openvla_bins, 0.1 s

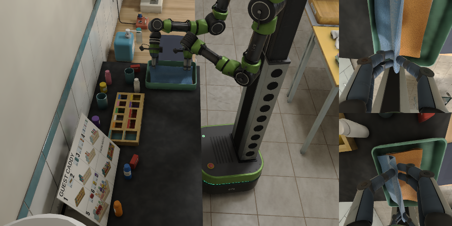R -87 -272 1995, -3 71 71, 7 -70 71, 2, tips 0 -8 142, 12 11 145, -12 10 144. L 102 -265 1994, -3 71 71, 7 -70 71, 2, tips 0 9 142, 12 -10 145, -12 -9 144. Base. Camera 1416, 2 -67 -74

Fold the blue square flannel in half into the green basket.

128 127 132 125 127 128 0 128 128 128 128 128 128 128 128 128 129 127 132 126 128 128 0 128 128 128 128 128 128 128 128 128 128 128 128
